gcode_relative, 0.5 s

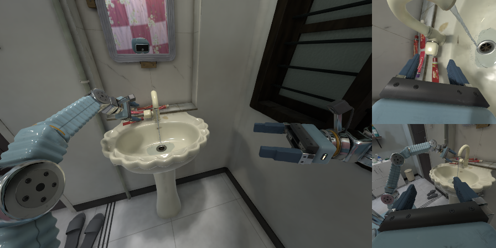R 262 -297 974, 55 82 -11, 83 -55 4, 94. L 720 51 891, 65 -51 -56, -65 -1 -76, 70. Camera 59 -27 1178, 83 -24 -51, -28 -96 0

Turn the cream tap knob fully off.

T1 G91 G1 X-0.3 Y-0.2 Z0.1
T2 G91 G1 X6.4 Y-1.4 Z-0.9 A0.6 B-0.9 C-0.1 S69.9
